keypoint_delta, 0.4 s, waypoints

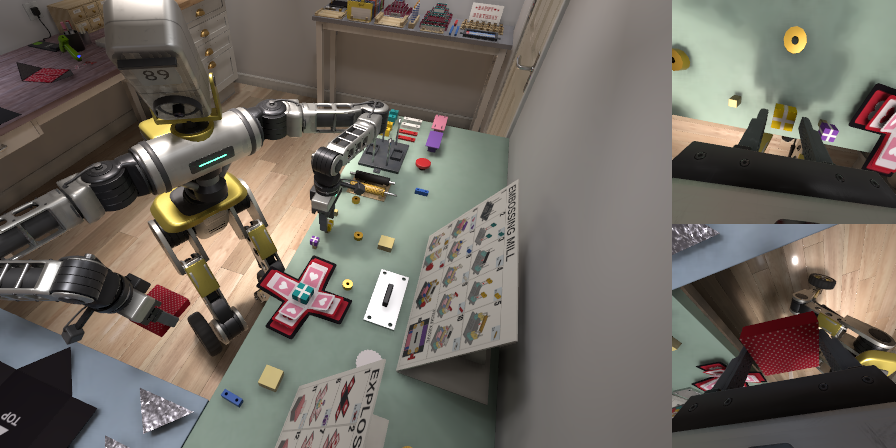R -364 670 374, 13 95 28, -91 0 42, 86. L -8 726 703, 0 100 1, -35 1 -94, 44. Base. Camera 774, 2 72 69, 100 -2 0

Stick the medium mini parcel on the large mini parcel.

R500500500496500502504500498 L499509501501500498499500498 B500500500
